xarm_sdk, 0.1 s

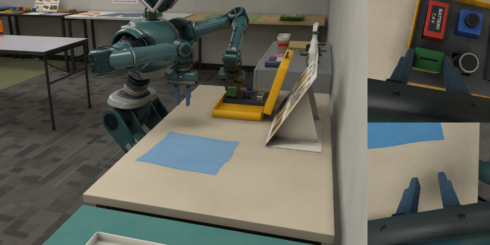R 335 -293 114, 0 0 -100, -99 -16 0, 30. L 379 126 67, -17 57 -80, 98 17 -8, 45. Base. Camera 1059 -1657 598, -44 83 -35, 89 46 -1
right.set_servo_cartesian([335.4, -292.6, 113.8, -179.8, 0.1, -80.7])
right.set_gripper_position(235)
left.set_servo_cartesian([378.6, 125.7, 67.0, -174.4, -36.2, 96.7])
left.set_gripper_position(347)
base.move(0.0, 0.0, 0.0)

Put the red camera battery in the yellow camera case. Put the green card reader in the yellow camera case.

right.set_servo_cartesian([335.4, -292.5, 113.9, -179.8, 0.1, -80.7])
left.set_servo_cartesian([380.5, 127.9, 62.5, -174.5, -36.2, 96.8])
left.set_gripper_position(272)
base.move(-0.2, 0.0, 0.0)
